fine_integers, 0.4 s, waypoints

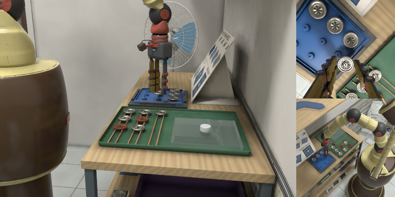R 530 147 73, 0 -2 -100, 52 -85 2, 43. Camera 394 -989 388, 8 95 -30, 100 -8 0
53031,14748,7306,30076,8458,-90,4255

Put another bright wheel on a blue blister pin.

53376,17597,6489,30148,8727,-6,3252
